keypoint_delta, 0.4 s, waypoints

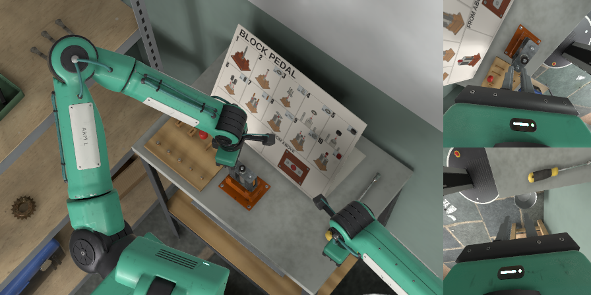R 163 1654 454, -1 100 0, 65 1 76, 29. L -87 1707 711, 0 100 1, -31 1 -95, 16. Base. Camera 1857, -6 91 40, 100 7 0

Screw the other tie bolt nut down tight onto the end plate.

R501500499 L500500500528500502470500496 B500500500
